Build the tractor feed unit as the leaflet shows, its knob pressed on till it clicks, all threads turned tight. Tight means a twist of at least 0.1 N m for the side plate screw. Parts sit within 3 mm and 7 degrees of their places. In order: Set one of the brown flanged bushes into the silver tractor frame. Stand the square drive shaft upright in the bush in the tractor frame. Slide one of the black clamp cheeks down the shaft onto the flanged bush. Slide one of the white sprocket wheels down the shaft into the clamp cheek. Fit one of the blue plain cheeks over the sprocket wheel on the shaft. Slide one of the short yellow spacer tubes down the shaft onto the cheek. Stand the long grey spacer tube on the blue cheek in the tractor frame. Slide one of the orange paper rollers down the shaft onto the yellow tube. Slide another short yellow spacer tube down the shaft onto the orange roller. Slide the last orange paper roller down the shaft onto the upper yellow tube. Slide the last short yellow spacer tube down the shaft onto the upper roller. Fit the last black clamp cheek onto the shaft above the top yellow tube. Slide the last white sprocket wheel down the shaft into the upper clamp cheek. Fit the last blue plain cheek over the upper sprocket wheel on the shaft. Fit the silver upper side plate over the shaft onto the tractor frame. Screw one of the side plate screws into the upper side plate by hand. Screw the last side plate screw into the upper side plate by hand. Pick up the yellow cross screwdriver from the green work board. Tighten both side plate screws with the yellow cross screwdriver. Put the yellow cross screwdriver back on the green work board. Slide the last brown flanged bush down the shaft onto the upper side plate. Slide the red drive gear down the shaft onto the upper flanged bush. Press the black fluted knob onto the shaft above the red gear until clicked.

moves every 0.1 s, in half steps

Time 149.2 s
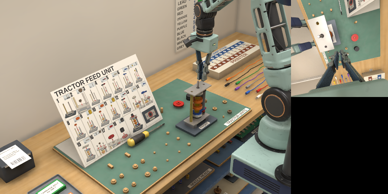C531 R551685598500600502422499563009e578573528

R499442436498424499500
R500462442498444499500
R498490456499460502500
R498512475499476502500
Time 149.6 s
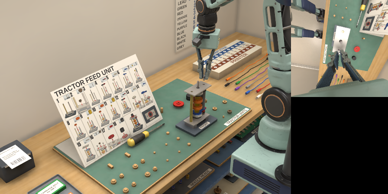C531 R551679587499600502404499528009e585568517

R499514489498488499500
R500506497
hold
hold
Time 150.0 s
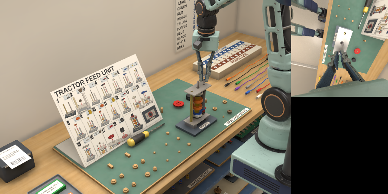C531 R550680587500600501403500525009e585568517

R500508500
R501516498
R501516498
R500510500
